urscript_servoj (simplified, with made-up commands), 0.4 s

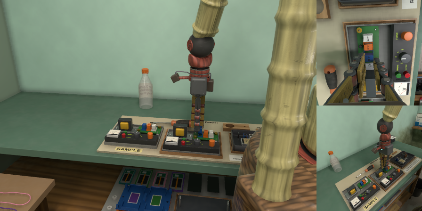R joints -9 23 41 91 0 25 121, 548 80 953, 0 0 -100, -93 38 0, 16. Torso joints 395. Base. Camera -277 392 1375, 91 -19 -37, -21 -98 -1
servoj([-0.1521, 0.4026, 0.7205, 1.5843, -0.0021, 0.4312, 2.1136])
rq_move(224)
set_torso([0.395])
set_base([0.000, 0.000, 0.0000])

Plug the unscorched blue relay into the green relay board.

servoj([-0.1496, 0.4006, 0.7213, 1.5865, -0.0025, 0.4301, 2.1113])
rq_move(254)
